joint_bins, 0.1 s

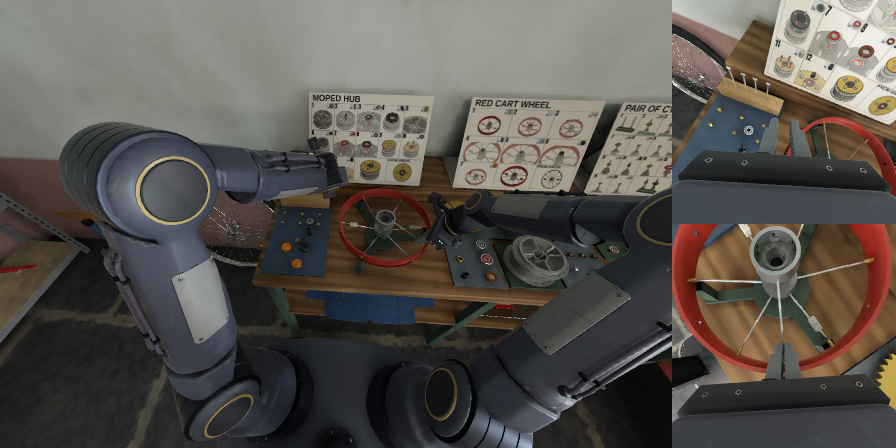R joints 17 26 7 107 2 36 -75, 476 -220 78, 20 37 -91, 87 -49 0, 2. L joints -40 31 -19 102 -60 30 85, 571 79 195, 66 7 -75, 26 -95 14, 16. Torso joints 481. Base. Head 5 52. Camera 48 6 679, 61 5 -79, 9 -100 0

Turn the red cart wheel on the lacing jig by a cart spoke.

128 128 128 128 128 128 128 1 118 132 108 136 91 111 159 37 128 128 128 128 128 128
